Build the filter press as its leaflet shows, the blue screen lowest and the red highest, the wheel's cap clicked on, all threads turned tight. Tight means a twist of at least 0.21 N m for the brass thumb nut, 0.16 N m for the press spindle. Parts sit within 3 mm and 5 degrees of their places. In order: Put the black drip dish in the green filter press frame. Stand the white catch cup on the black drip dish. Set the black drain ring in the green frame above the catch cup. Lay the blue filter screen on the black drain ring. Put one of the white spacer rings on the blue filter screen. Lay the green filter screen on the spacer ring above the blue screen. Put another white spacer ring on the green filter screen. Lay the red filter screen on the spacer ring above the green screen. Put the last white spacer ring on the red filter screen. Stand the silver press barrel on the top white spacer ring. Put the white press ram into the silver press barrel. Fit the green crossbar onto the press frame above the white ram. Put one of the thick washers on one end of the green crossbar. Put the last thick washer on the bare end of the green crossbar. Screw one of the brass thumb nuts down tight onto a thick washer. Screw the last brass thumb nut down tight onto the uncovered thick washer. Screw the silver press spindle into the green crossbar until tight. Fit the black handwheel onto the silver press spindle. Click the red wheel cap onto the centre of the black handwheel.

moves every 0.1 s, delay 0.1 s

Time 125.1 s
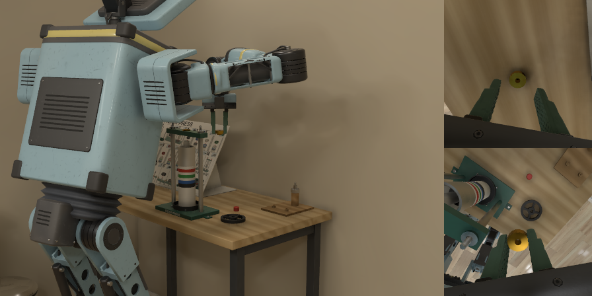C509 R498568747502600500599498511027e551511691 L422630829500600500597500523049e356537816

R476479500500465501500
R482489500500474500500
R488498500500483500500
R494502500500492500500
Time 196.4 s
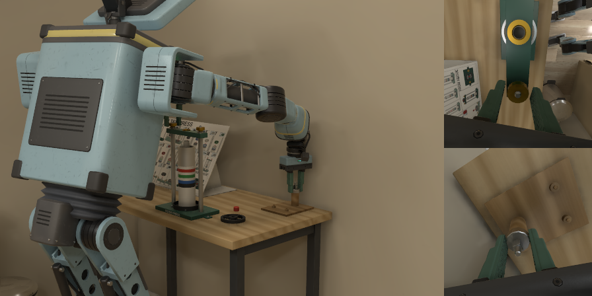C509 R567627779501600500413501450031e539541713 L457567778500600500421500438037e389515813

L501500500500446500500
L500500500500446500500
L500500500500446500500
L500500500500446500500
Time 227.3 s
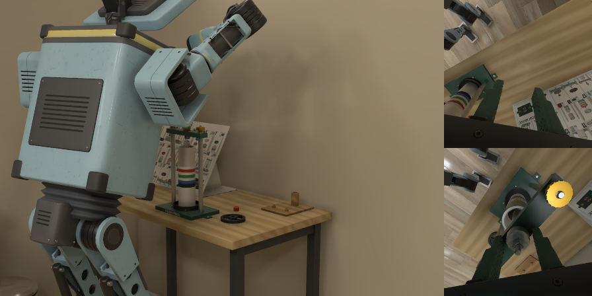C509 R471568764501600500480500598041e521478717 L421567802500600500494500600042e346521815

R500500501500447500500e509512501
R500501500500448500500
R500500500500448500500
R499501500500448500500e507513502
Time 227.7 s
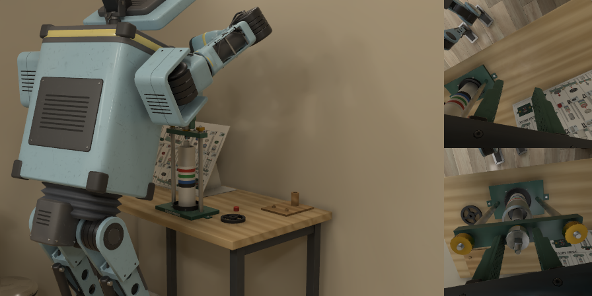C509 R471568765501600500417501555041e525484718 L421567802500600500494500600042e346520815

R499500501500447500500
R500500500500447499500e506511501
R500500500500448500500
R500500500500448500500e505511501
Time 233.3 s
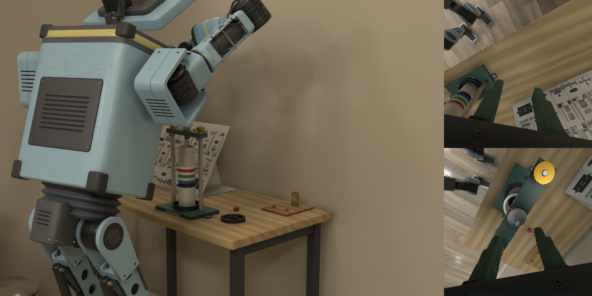C509 R478558763502600500501500600046e525474709 L421567802500600500494500600042e346521815

R540522483500483500518e528519476
R535531480500484500500e525521479
R529536479500485500511e523525482
R524541479500486500500e524535485
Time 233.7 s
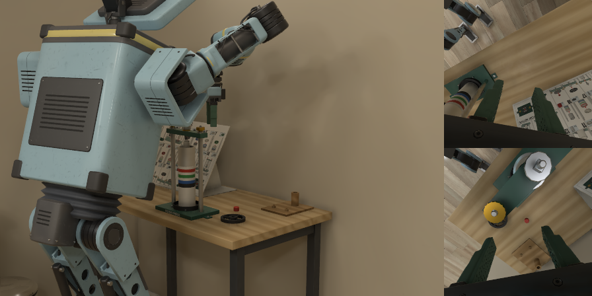C509 R495566757501600500477500597066e537481699 L421567802500600500494500600042e346520815

R520544479500487499511e524539486
R516545479500488499500e520542487
R512546480500490500510e518541486
R511546481500492500500e515544486
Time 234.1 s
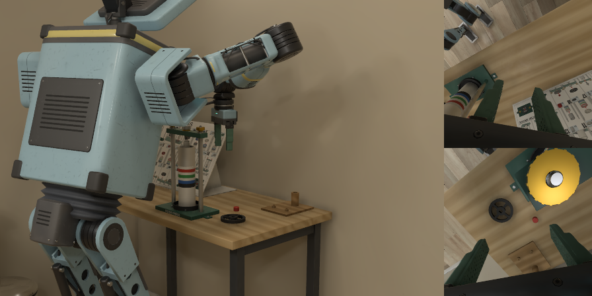C509 R504585748501600500458500591088e547497693 L421567802500600500494500600042e346521815

R510547483500494500505e511540488
R508550484e508542490 L500502500500500500500
R508548487e505536492
R507550488e503536493
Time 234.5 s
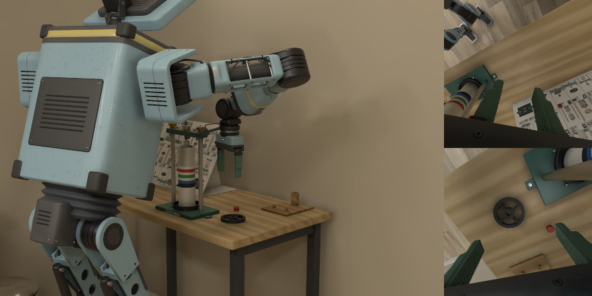C509 R508605741501600500450500586103e552515688 L421567802500600500495500600042e346521815

R506549490500501500500e501537495
R505541493
R503533496
R501518499
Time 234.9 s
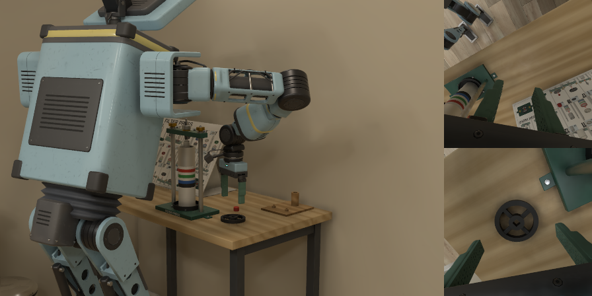C509 R511626736500600500450500587103e553530686 L421567802500600501495499600042e346521815

hold
hold
hold
R499510500500501500500
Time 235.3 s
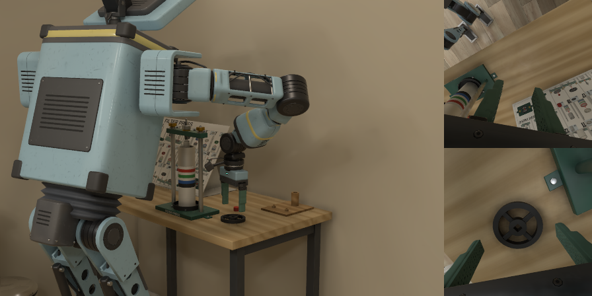C509 R511630736500600500450500587103e552533687 L421567802500600501495499600042e346521815

R499519500
R499521500
R500518500
R500514500
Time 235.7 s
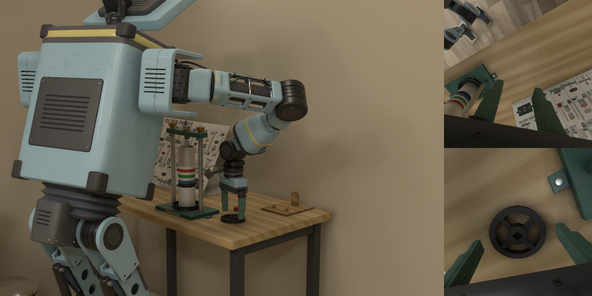C509 R510637736500600500451500587103e552536688 L421567802500600501494499600042e346521815

R500509500
R500504500
hold
R500500500
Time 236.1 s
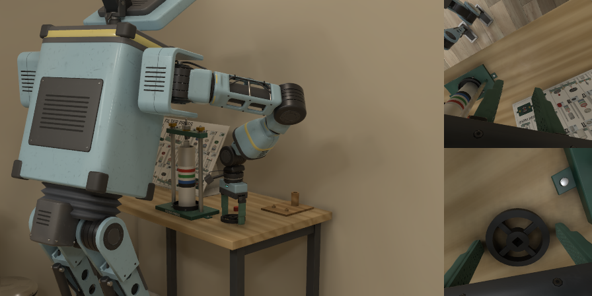C509 R510641736500600500451500587103e551539689 L421567802500600501495499600042e346521815

R500500500500500500460
R500500500500500500460
R500500500500500500460
R500500500500500500460
R500497500500500500490e500495502
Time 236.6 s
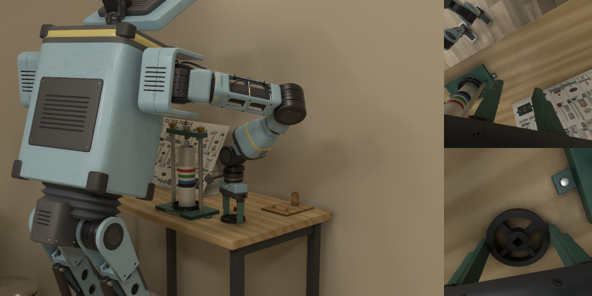C509 R510641736500600500451500587083e551539689 L421567802500600501495499600042e346521815

R500482501500500500490
R500465503500499500490
R501454506500498500500
R502448509500498500500e504470495
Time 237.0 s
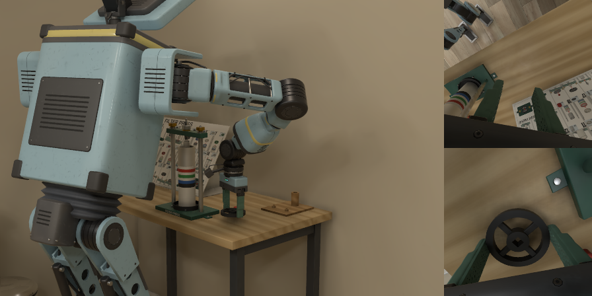C509 R510633737500600500450500587083e552534688 L421567802500600501494499600042e346520815

R501446513500498500500
R500446515499498500500
R498447517
R496448519500499500500e497473507
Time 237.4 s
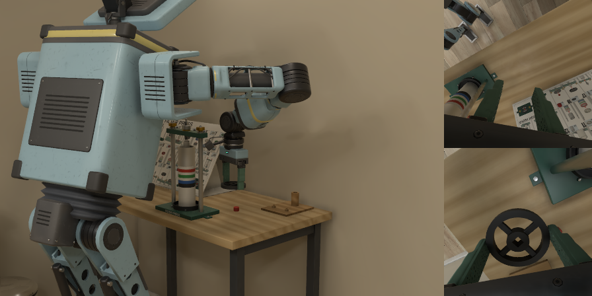C509 R511611742501600500448500585083e553522686 L421567802500600501495499600042e346521815

R495449522e494472513
R493450524
R488452524
R484453524500501500500
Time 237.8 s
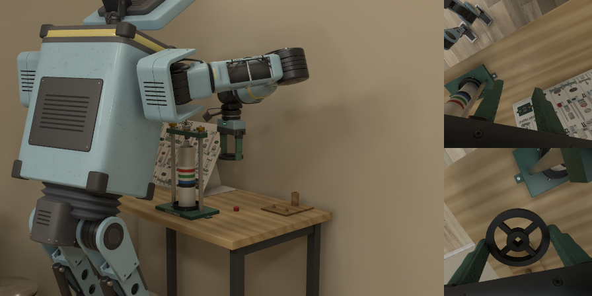C509 R508588751501600500447500585083e551511690 L421567802500600501494499600042e346520815

R479455525e486476526
R475458525500502500500e483474528
R470460524500502500500
R466463521500502500500
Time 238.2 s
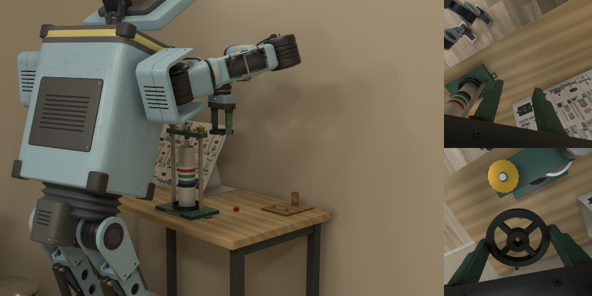C509 R499569761501600500449501586083e545501700 L421567802500600501494499600042e346521815

R464469517500502500500
R464477514500502500500
R473489509500502500500
R483499505
